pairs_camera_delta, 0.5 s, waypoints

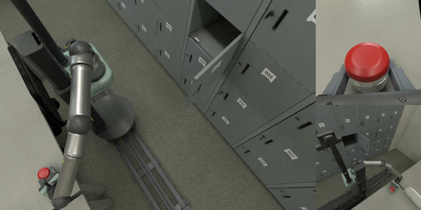R -587 365 1049, -68 -27 69, 61 -72 32, 61. Camera 1114, 0 -40 -92

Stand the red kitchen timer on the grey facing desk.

position x=+0 y=+5 z=+11 rotation rx=+0.0 ry=-0.1 rz=+0.0 grip=-10
